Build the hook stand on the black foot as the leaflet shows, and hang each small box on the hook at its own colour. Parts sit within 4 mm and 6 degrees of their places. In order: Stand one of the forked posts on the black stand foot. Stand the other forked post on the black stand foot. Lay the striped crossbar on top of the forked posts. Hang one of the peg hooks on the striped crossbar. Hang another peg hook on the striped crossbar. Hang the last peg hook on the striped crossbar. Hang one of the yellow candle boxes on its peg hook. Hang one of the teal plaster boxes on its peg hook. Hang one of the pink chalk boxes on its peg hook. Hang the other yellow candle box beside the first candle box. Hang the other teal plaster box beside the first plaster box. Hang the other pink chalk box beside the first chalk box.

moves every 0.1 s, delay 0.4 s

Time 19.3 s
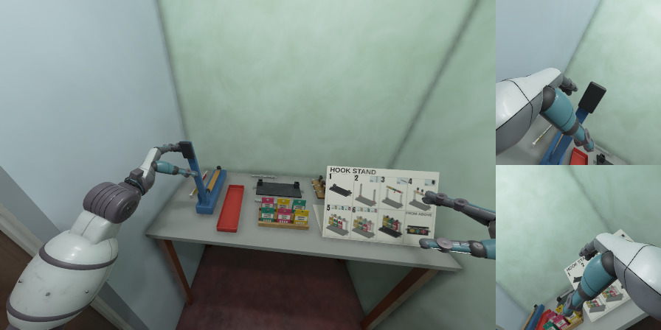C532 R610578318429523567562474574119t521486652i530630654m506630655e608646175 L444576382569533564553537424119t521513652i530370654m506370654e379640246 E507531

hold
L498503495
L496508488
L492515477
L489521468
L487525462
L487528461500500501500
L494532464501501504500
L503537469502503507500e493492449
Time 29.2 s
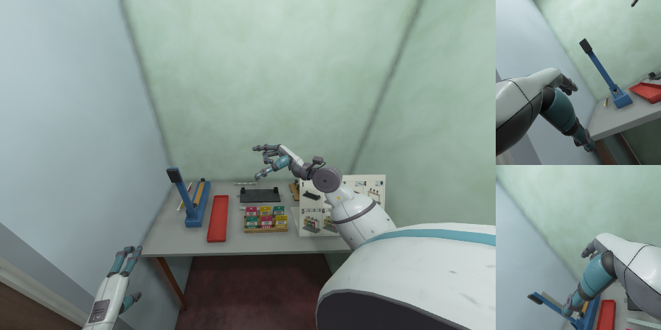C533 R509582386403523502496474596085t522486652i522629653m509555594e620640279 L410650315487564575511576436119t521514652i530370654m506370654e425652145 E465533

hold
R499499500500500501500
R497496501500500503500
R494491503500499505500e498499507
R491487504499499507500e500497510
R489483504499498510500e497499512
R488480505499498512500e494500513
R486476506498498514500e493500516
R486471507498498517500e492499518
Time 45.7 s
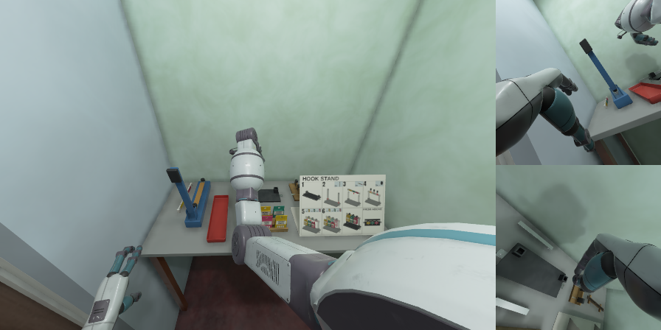C533 R521632447538591484512513598000t522547652i525569654m509554589e505629329 L409650315487564575511577437119t521514652i530370654m506370654e425652145 E465533

R501518509505503519500e533515494
R501519509505503519500e533515493
R500519508505502519500e530514491
R500520508505502519500e524513489
R500520508505503519500e523512488
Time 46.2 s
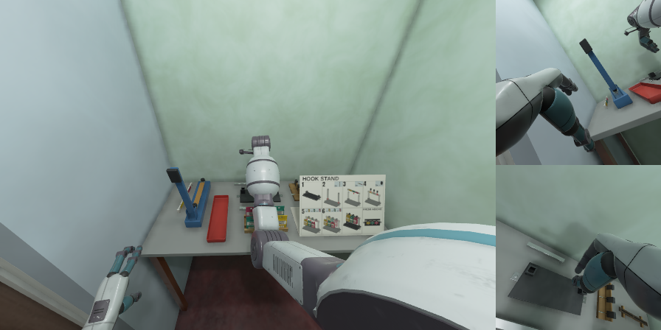C533 R518643452504599490512509599000t522544653i524572655m509554593e521636328 L409650315487564575511576437119t521514652i530370654m506370654e425652145 E465533

R500520508506503519500e515511487
R500520508506503519500e506510487
R499522508505502519500e512510488
R499523510505502519500e514509490
R498526516505502516500e506503497
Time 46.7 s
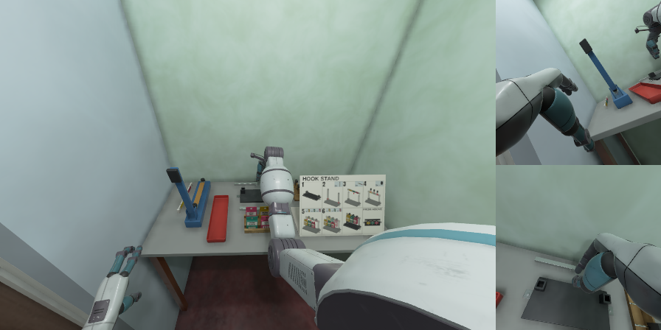C533 R516653457470595499514506599000t522544653i524572655m509554593e535642324 L410650315487564575511576436119t521514652i530370654m506370654e425652145 E465533

R496528521504502512500
R495522520
R497514515502501502500
R499506508
R501503503
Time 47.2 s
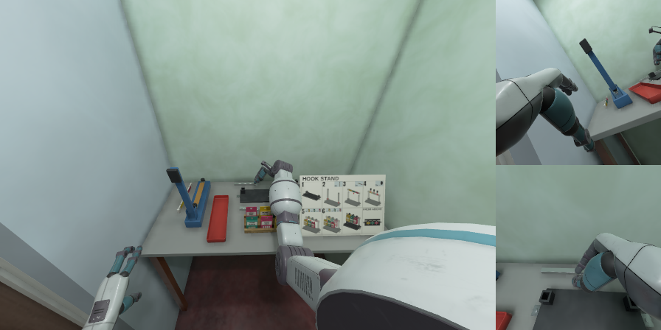C533 R513664463441580507516503599000t522544653i524572655m509554593e540645321 L409650315487564575511576436119t521514652i530370654m506370654e425652145 E465533

hold
hold
hold
R499497498499499497500t500497500i500503500
R499494496499498494500t500493500i499506500
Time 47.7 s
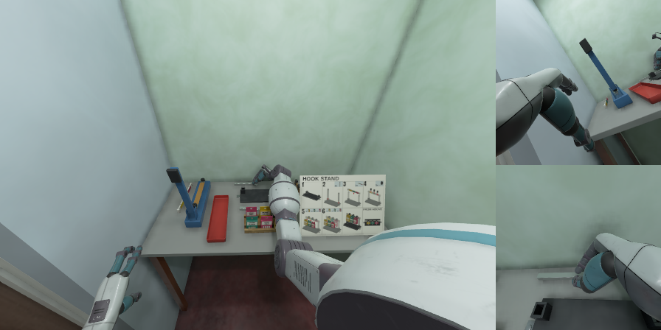C533 R512671470436576509517502598000t522544653i524572655m509554593e539643324 L410650315487564575511576436119t521514652i530370654m506370654e425652145 E465533

R498489494499497490500t500490500i499509500
R497487492498496486500t500489500i499511500
R497487493498495484500t500489500i499511500
R497491494498494483500t500489500i498511500
R496497496498494483500t500489500i498511500
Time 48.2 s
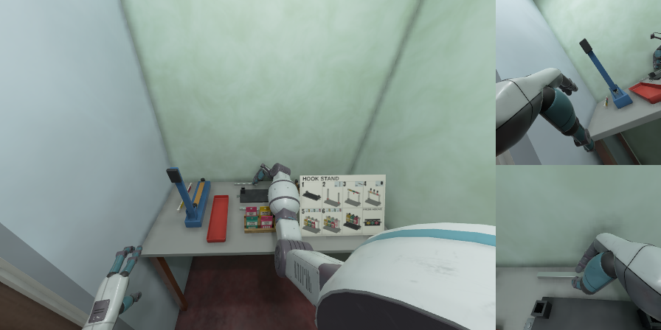C533 R512670469441580508516502599005t521540653i524576655m509554593e540643324 L410650315487564575511576437119t521514652i530370654m506370654e425652145 E465533

R496501499498494483500t500489500i499511500
R496505500497494483500t500489500i500511500
R496506500497495483500t500488500i500511500
R497505500498495484500t500490500i500509500
R497504500498495486500
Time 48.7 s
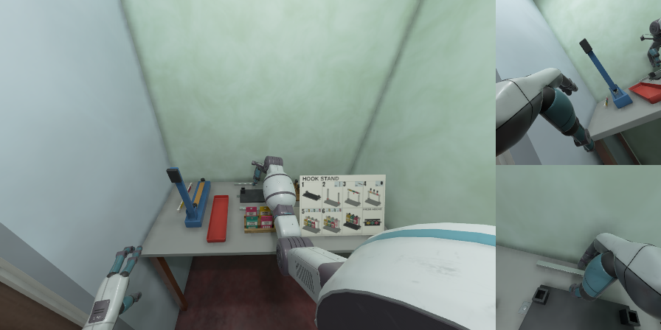C533 R511666465467594501507501600031t521523653i521594655m509554593e541641326 L410650315487564575511576437119t521514652i530370654m506370654e425652145 E465533

R498503500499496490500
R498503500499498494500
R499501500500499497500
R499499500
R500500499500500499500
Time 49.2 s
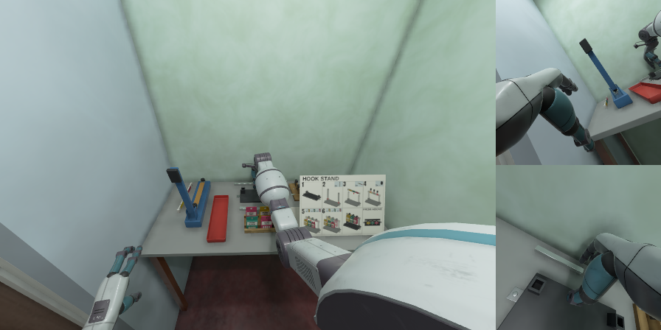C533 R511669465495600495499505600052t521508653i521608655m509554593e541637331 L410650315487564575511576437119t521514652i530370654m506370654e425652145 E465533

hold
hold
hold
R500505503
R499510505501500500500
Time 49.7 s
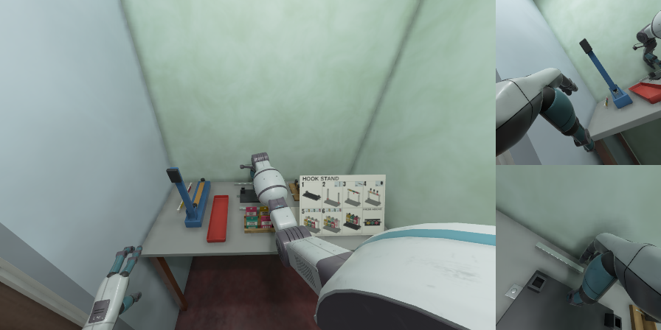C533 R511670465500600495498505600053t521508653i521608655m509554593e541636332 L410650315487564575511576436119t521514652i530370654m506370654e425652145 E465533

R499511504
R500510502501500500500
R500508501
R500507500
R499503497500503500500
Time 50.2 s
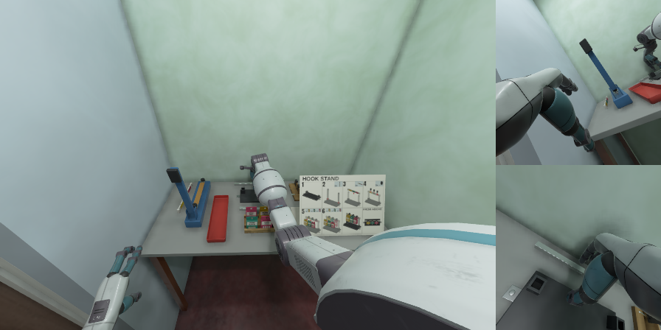C533 R510672466500600496498504600053t521508653i521608655m509554593e541636333 L410650315487564575511576436119t521514652i530370654m506370654e425652145 E465533

R499501494500505500500
R498500491500506500500
R498501490500507499500
R497500491500507499500
R498500493500506500500
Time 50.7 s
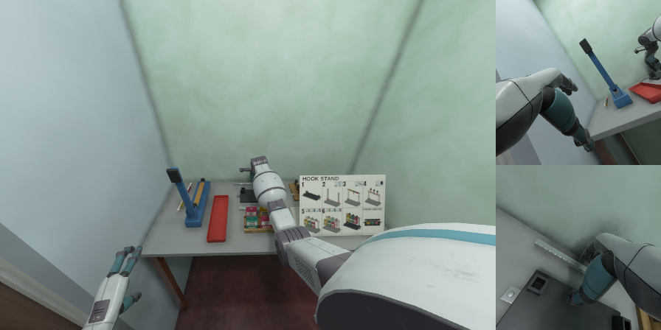C533 R510675466500600496500504600053t521508653i521608655m509554593e540637332 L410650315487564575511576436119t521514652i530370654m506370654e425652145 E465533

hold
hold
R500497500
R500494501
R500493501
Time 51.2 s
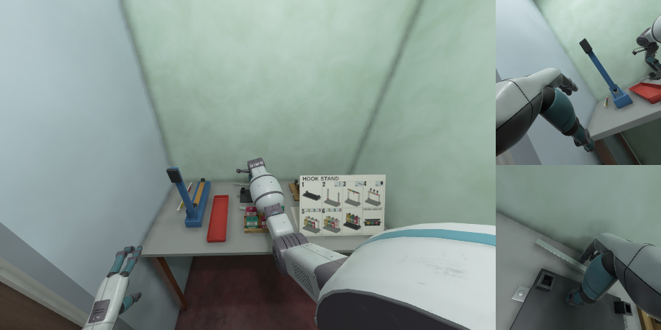C533 R509675461500600497512503599053t521508653i521608655m509554593e538640328 L410650315487564575511576436119t521514652i530370654m506370654e425652145 E465533

R500494501
hold
R500498501
hold
hold
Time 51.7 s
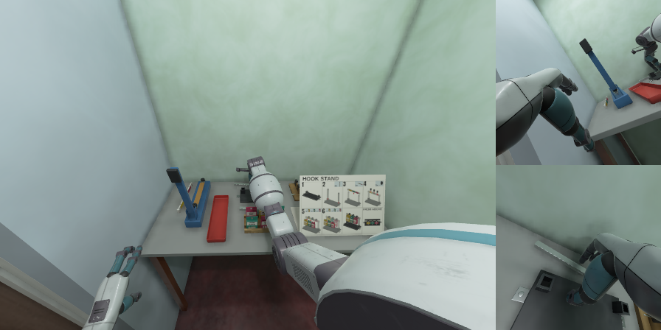C533 R509673462500600496512504599053t521508653i521608655m509554593e538640328 L410650315487564575511576437119t521514652i530370654m506370654e425652145 E465533

R500500503501501500500t500504500i500498500
R501499506502502500500t500508500i500495500
R501498508503503499500t500511500i500492500
R501499508503503499500t500511500i500490500
R501499508503503500500t500511500i500489500
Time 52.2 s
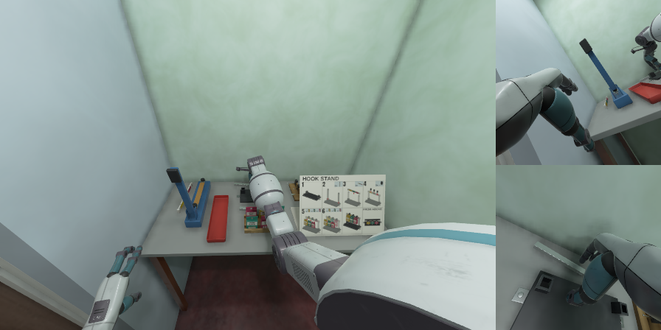C533 R509672462500600497512503599053t521508653i521608655m509554593e538639328 L410650315487564575511576436119t521514652i530370654m506370654e425652145 E465533

R502499509503503500500t500509500i501489500
R501498508503503499500t500498500i500499500
R501498506503502499500t501507499i501490499m500500499
R501499503502501500500t500499500i500498500m500500501
Rt500503500i500496500m500500501
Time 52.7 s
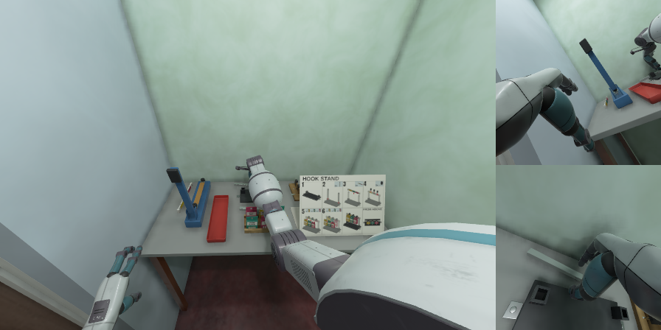C533 R510672466500600501517499598031t521523653i521595655m509554593e537638330 L410650315487564575511576436119t521514652i530370654m506370654e425652145 E465533

R500500501t500499500m500500501
Rt501514498i502485497m500500498
Rt500500501i500499500m500501500
Rt500499501i500501501m500500501
Rt499496501i499507501m500500501
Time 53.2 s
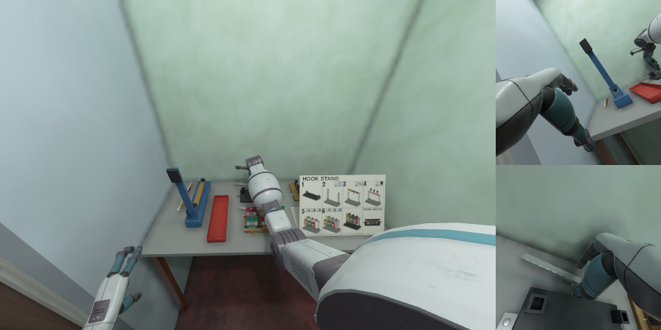C533 R510671469501600505520495598025t521526653i522588655m509554593e536638330 L410650315487564575511576436119t521514652i530370654m506370654e425652145 E465533

hold
R500501500t500502500i500498500
R500506501501501500500t500506500i500497500
R500511502i500496500
R500514501t500505500i500496500
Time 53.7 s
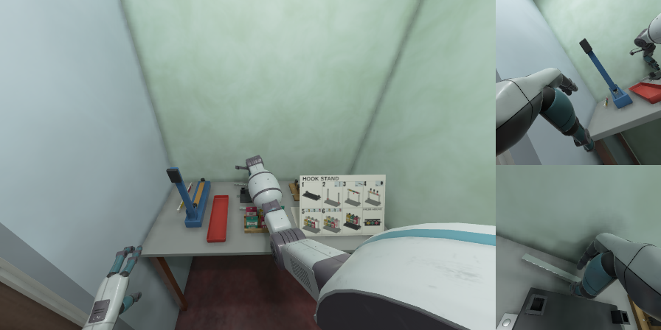C533 R510671469501600505520495598021t521529653i523586655m509554593e536637330 L410650315487564575511576436119t521514652i530370654m506370654e425652145 E465533

R500512501501500500500t500504500i500496500
R500510500t500504500i501496500
R500506500t500504500i501496500
Rt500504500i501496500
Rt500505500i500496500
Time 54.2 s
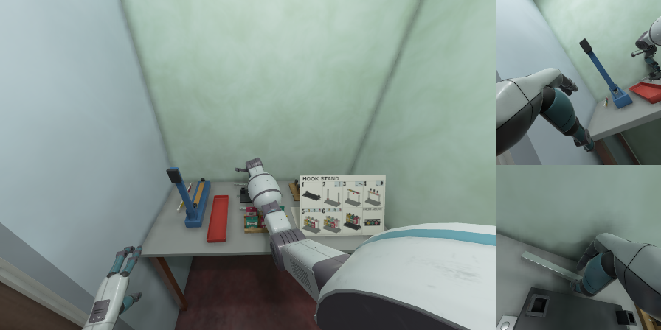C533 R510676470501600505521494598012t522535653i523582655m509554593e536638330 L410650315487564575511576436119t521514652i530370654m506370654e425652145 E465533

Rt500505500i500496500
Rt500505500i500496500
Rt500503499i500498499
Rt500508497i501494498m500500497
Rt501513495i502489496m500499496
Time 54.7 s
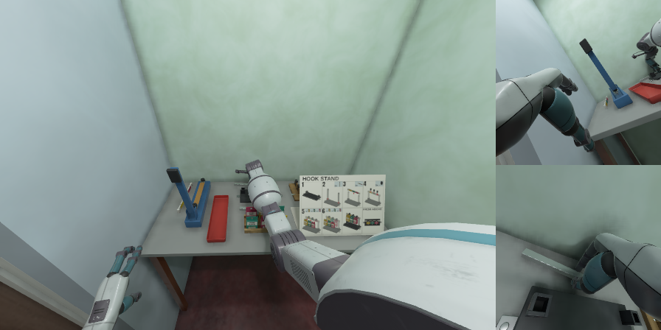C533 R510678470501600506521494598004t522541654i524576655m509554593e536638329 L410650315487564575511576437119t521514652i530370654m506370654e425652145 E465533

Rt501514496i502487496m500499496
R500499500t501511497i502488497m500500496
R499494499t501509497i502491497m500500496
R498487499500501500500t501508498i501492498m500500496
R495481499500502500500t501507498i501493498m500500496
R492478498500503500500t501506498i501494498m500500496
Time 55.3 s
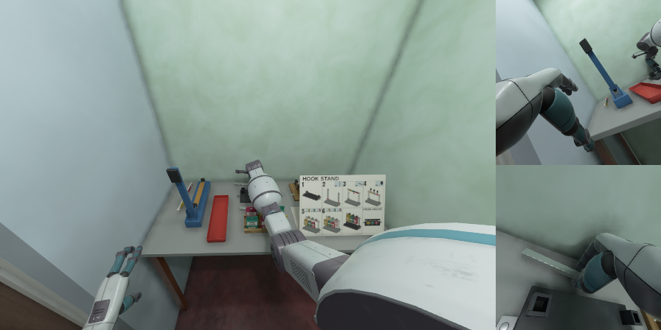C533 R510678470501600506521494598000t522544653i524575654m509554589e536638329 L410650315487564575511576436119t521514652i530370654m506370654e425652145 E465533

R490477498i501494498m500500496
R489476499500502500500t501505499m500501497
R488478500499503500500i500495499
R486480500499503500500m500501499
R486482500500502499500
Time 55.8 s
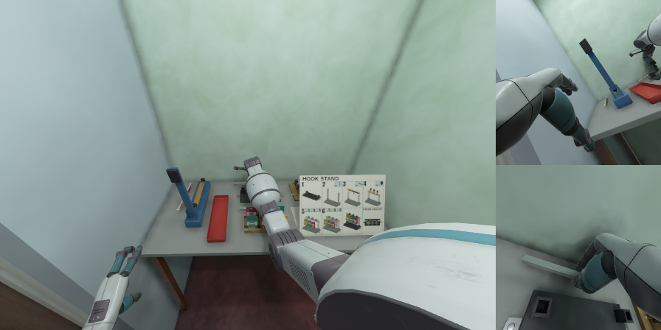C533 R508671469501600506523494597001t521543653i524575655m509554583e534638330 L409650315487564575511576437119t521514652i530370654m506370654e425652145 E465533

R486484500500502499500
R487486501500502500500m500500501
R488488501
R490493501499501500500
R492494501
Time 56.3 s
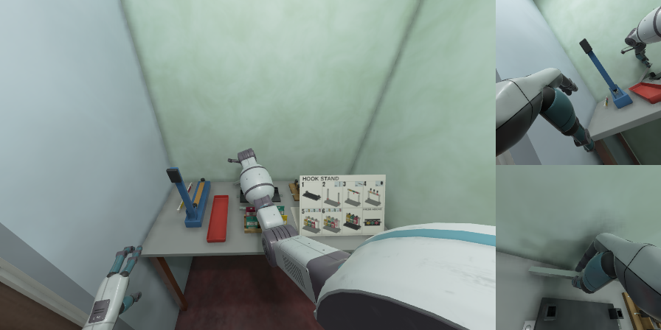C533 R502659469501600506528494596002t521543653i524575655m509555580e529635332 L410650315487564575511576437119t521514652i530370654m506370654e425652145 E465533

R495495501500501500500
hold
hold
hold
hold
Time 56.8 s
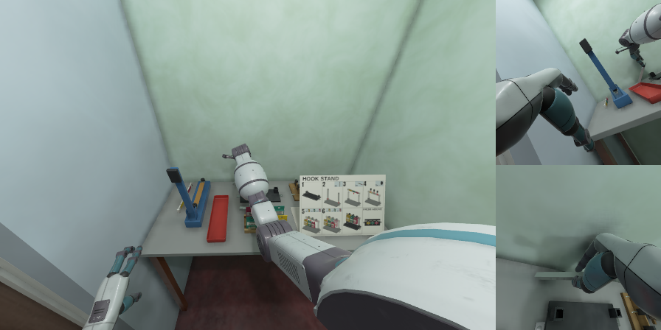C533 R496654469501600506530494595001t522543653i524575655m509555580e524631334 L410650315487564575511576436119t521514652i530370654m506370654e425652145 E465533

Rt501508498i502491498m500500501
Rt501513496i502487496
Rm500500499
Rt502514496i502487496m500501498
Rt502514496
hold
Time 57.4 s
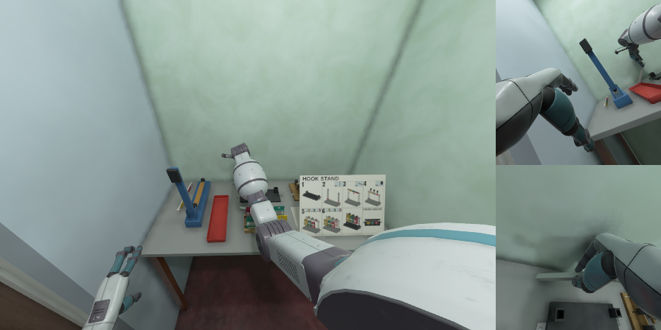C533 R496653469501600506531494595000t522544653i524574655m509555581e524631334 L410650315487564575511576436119t521514652i530370654m506370654e425652145 E465533

Ri502486495m500500499
hold
R500498500
R500493500
R500485500
R500476498500498499500
R501470496499494497500
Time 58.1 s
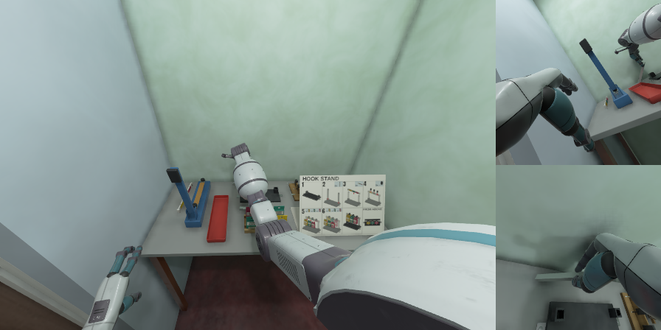C533 R496653469501600506531494595001t521543653i524574655m509556579e524631334 L410650315487564575511576436119t521514652i530370654m506370654e425652145 E465533

R504473491499489495500
R506479487498485493500
R506485485497483492500
R506485486498483491500
R505487487498482491500
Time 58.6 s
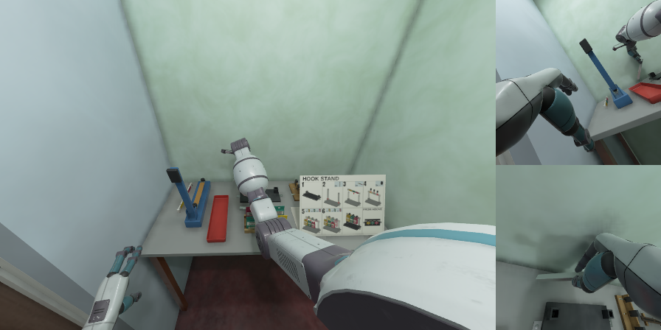C533 R496644468503600506527494596001t521543653i524574655m509556579e524629336 L410650315487564575511576437119t521514652i530370654m506370654e425652145 E465533

R504489487499482492500
R503490487500483492500
R502492487500483492500
R502493488501483492500
R501495488502483492500
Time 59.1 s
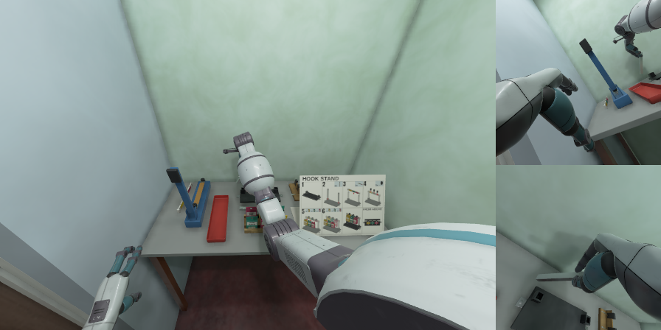C533 R499635461517598506496494600001t521543653i524574655m509556579e532632336 L410650315487564575511576436119t521514652i530370654m506370654e425652145 E465533

R501495489502483492500
R501496489502482492500
R500496490503482492500
R500498490503483492500
R500497490503483492500
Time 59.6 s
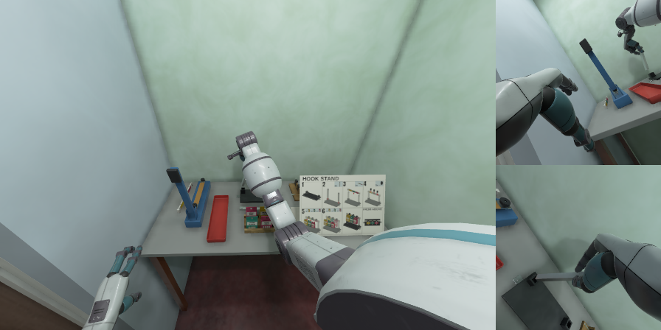C533 R501630454530594516464495593001t521543653i524574655m509556579e542635334 L410650315487564575511576436119t521514652i530370654m506370654e425652145 E465533

R499498490503483493500
R498498491504483493500
R497500491505483493500
R496501491505483494500
R494501491505482494500t504515496
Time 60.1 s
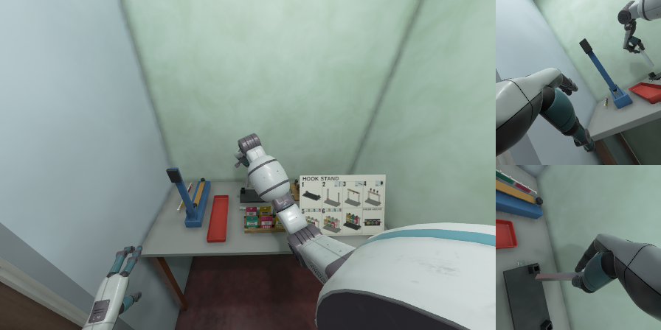C533 R501628449537587533436499577001t521543653i524574655m509556579e554637332 L410650315487564575511576437119t521514652i530370654m506370654e425652145 E465533

R492501492506482494500
R491503493506483495500
R489504494506483496500
R488505495507482496500
R486507496508482496500
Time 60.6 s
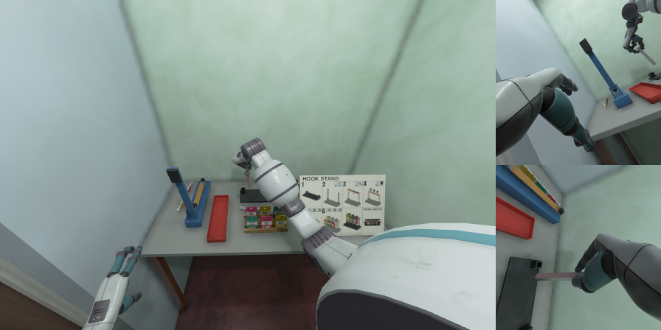C533 R499627445535578552415503552001t522543653i524574655m509556579e566637329 L410650315487564575511576437119t521514652i530370654m506370654e425652145 E465533

R486506496508483497500
R487508496507484497500t501515495
R489509497507485498500
R492513498505490499500
R497516499e503504494
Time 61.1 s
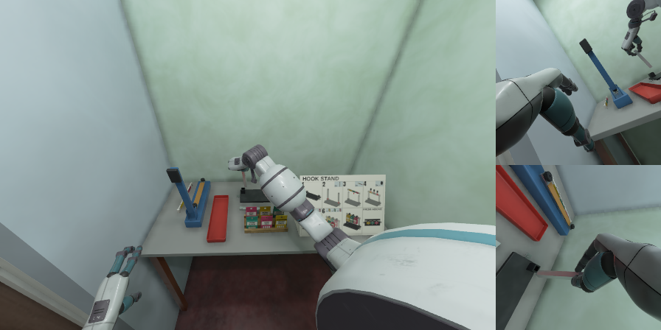C533 R492629442522567571403507523001t523543654i524574655m509556579e577636327 L410650315487564575511576436119t521514652i530370654m506370654e425652145 E465533

R500511501500499500500e499504495
R500504501500499500500
R500500500
R500502499
hold
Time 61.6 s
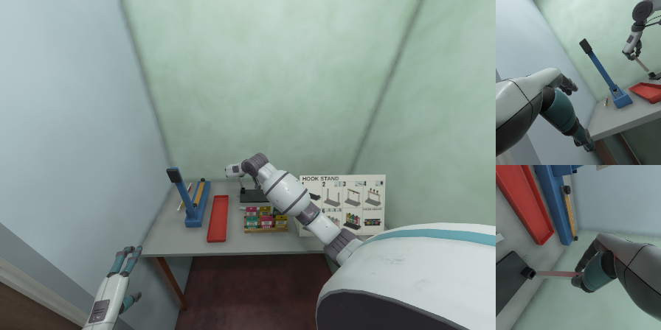C533 R486635441509559580401510504001t523543653i524574655m509556579e583636325 L410650315487564575511576436119t521514652i530370654m506370654e425652145 E465533

hold
hold
R500503499501500498500
R500505498503499496500
R500506497503499495500
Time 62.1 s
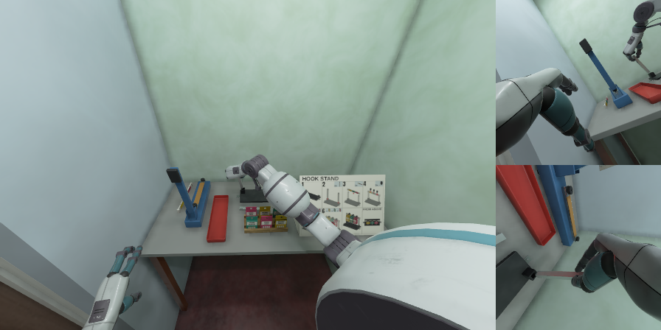C533 R486636441508559581401510503001t523543653i524574655m509556579e583636325 L409650315487564575511576436119t521514652i530370654m506370654e425652145 E465533

R500505497503500496500
R499504498
R499504499
R499501500
R499501499
R499499499499500501500
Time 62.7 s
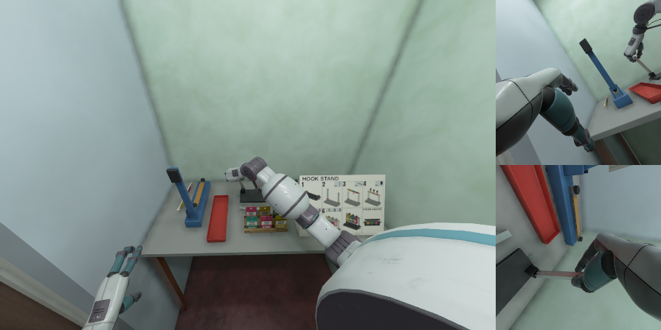C533 R486638441511555583401516503001t523543653i524574655m509556579e584636324 L409650315487564575511576436119t521514652i530370654m506370654e425652145 E465533

R500498500498500502500
R504496504495500504500
R508496508493499507500
R510496511492499508500
R511498510491500508500
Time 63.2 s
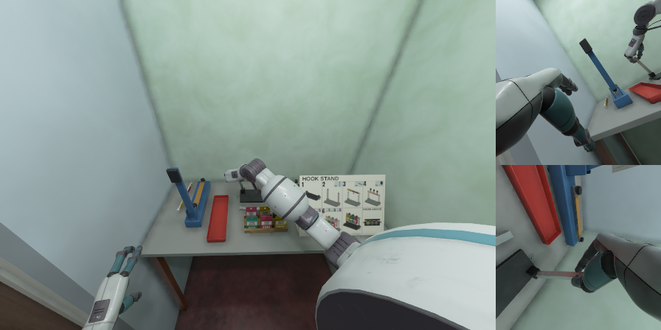C533 R485639440511555583401516503001t523543653i524574655m509556579e584637324 L409650315487564575511576436119t521514652i530370654m506370654e425652145 E465533

R509499509492500507500
R507500508494500506500
R507501508495500505500
R507504507496500505500
R506508506497500504500
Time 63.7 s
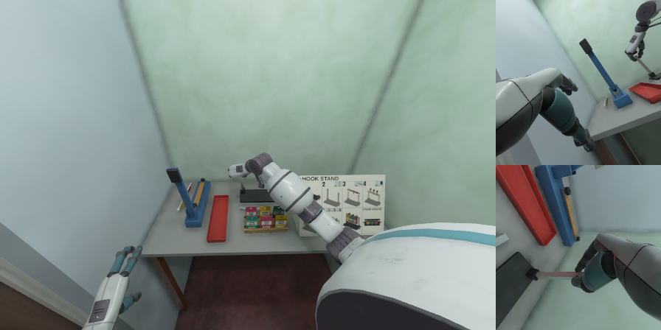C533 R489638444504566575400504501001t522543653i524574655m509556579e586634326 L409650315487564575511576436119t521514652i530370654m506370654e425652145 E465533

R505511505498500502500
R503511503e497504497
R501510501
R499508499
R499504499
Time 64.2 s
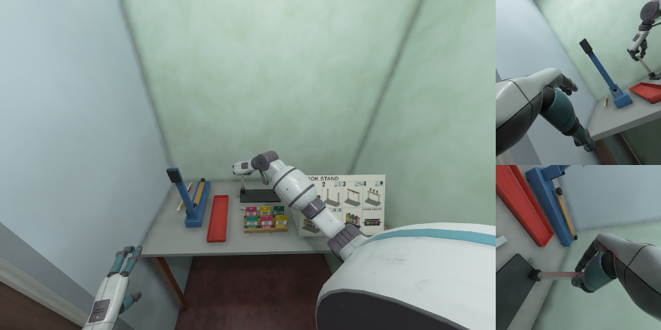C533 R492640447497572569400495501001t522543653i524574655m509556579e587632328 L409650315487564575511576436119t521514652i530370654m506370654e425652145 E465533

R500503500
hold
R500500500
hold
Rt501511497i502489497
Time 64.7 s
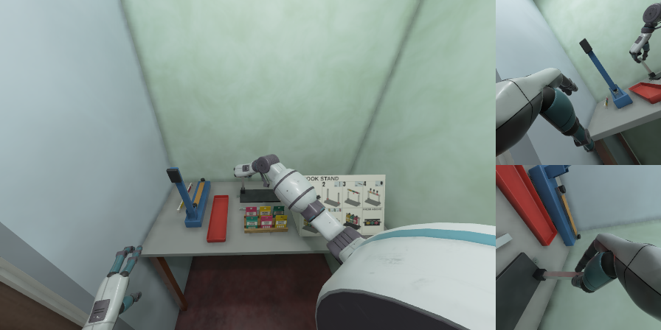C533 R493645448497573569400494501001t522543653i524574655m509556579e586634326 L409650315487564575511576436119t521514652i530370654m506370654e425652145 E465533

Rt500504499i500496499
Rt500499500i500501500
hold
Rt500499500i500501500
hold
Rt500497500i499503500
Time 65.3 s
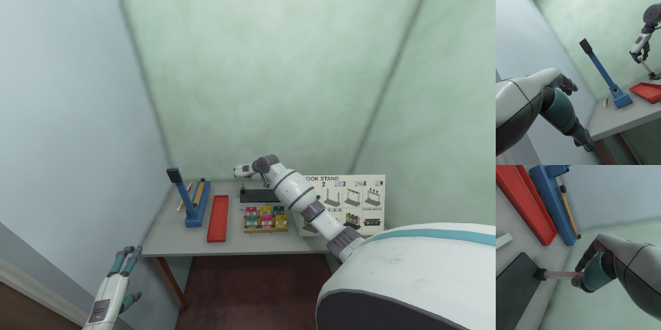C533 R493645448497573569400494501002t522543654i524575655m509556579e586634326 L409650315487564575511576436119t521514652i530370654m506370654e425652145 E465533

Rt500492499i499507499m500499503
Rt500490499i499510499m500500505
Rt500489500i499511500m500499510
Rt499490500i498510500m500499509
Rt500491500i499508500m500499508
Rt500494500i499504500
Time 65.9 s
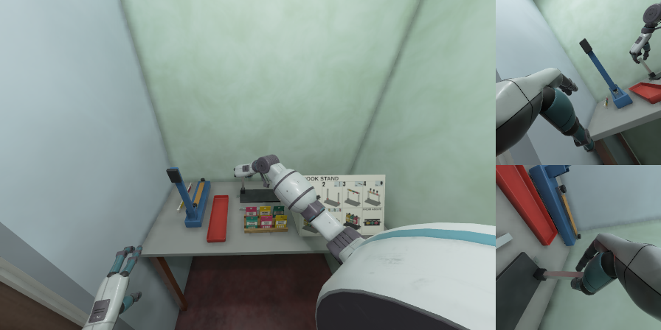C533 R493645448497573569400495501011t522536653i523581655m509555580e586634326 L409650315487564575511576436119t521514652i530370654m506370654e425652145 E465533

hold
hold
Rm500500501
hold
hold
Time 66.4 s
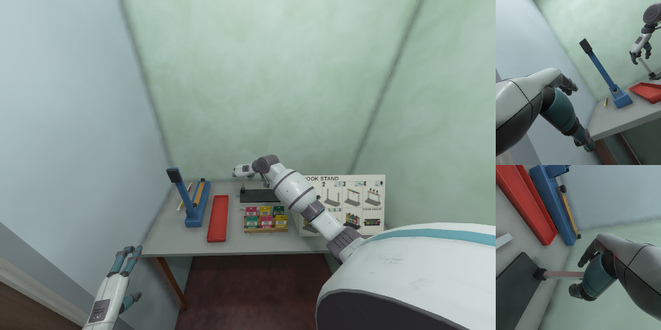C533 R493645448497573569400495501031t522523653i521594655m509554592e586634326 L409650315487564575511576436119t521514652i530370654m506370654e425652145 E465533

hold
R500495500
R500489500
R500479500
R501470500
R506463499498503500500
R512463497496506501500
R521470495493510501500e505493506
R529477494491513501500e506495503
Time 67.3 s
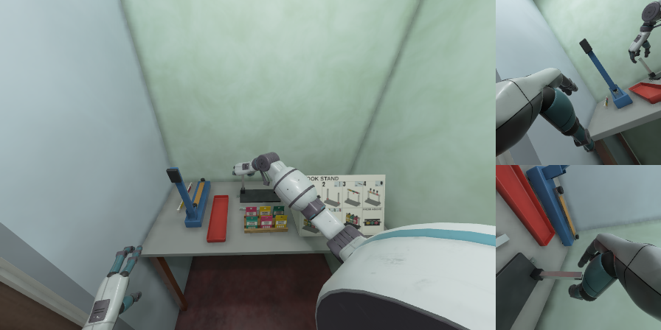C533 R493641448497573569400494501031t522522653i521594655m509554593e587632328 L409650315487564575511576436119t521514652i530370654m506370654e425652145 E465533

R528486493490515502500
R523492493490515504500
R518499493490515505500
R515502493490516505500
R513504492491516505500
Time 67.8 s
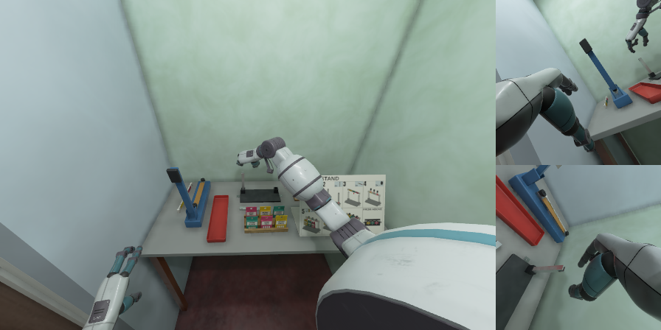C533 R502624445504579562401494515031t522522653i521594655m509554593e590628331 L410650315487565575511576436119t521514652i530370654m506370654e425652145 E465533

R511505492491515505500
R511506493491515506500
R510507493491515506500
R510509492492515505500e491511492
R510509492492515505500
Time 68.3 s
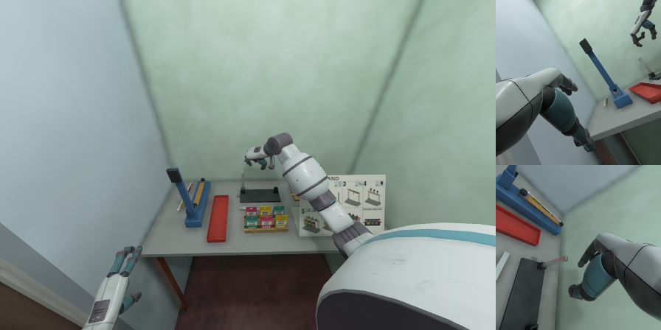C533 R512623441511589544411490544031t522522653i521594655m509554593e590630328 L410650315487564575511576436119t521514652i530370654m506370654e425652145 E465533

R510509492491515506500
R510510492492515506500
R509512492492516507500
R508515492492516507500
R507516492493515507500
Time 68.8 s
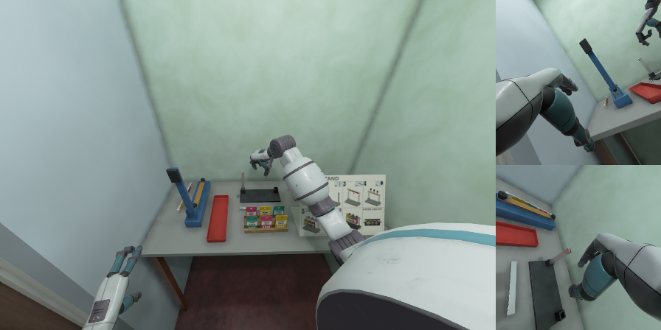C533 R518628436510596526427489568031t522522653i521594655m509554593e586635324 L410650315487564575511576436119t521514652i530370654m506370654e425652145 E465533

R506519491494515507500
R506522490494515508500
R505526490494515508500
R502529490496515508500
R501532490497515509500
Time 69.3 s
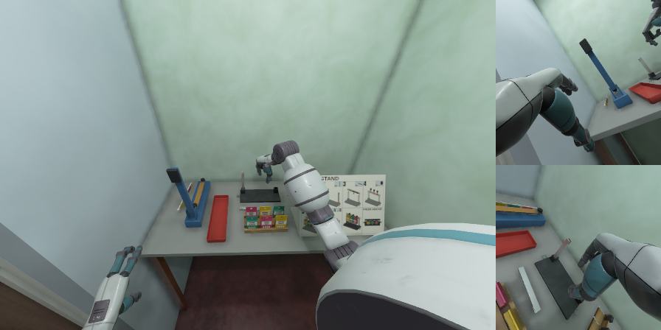C533 R522635431501600509451492587031t522522653i521594655m509554593e582642318 L410650315487564575511576436119t521514652i530370654m506370654e425652145 E465533

R500535489497515509500
R500536489497515509500e478520467
R499537490498514508500
R499537491498512507500
R500530495499507504500
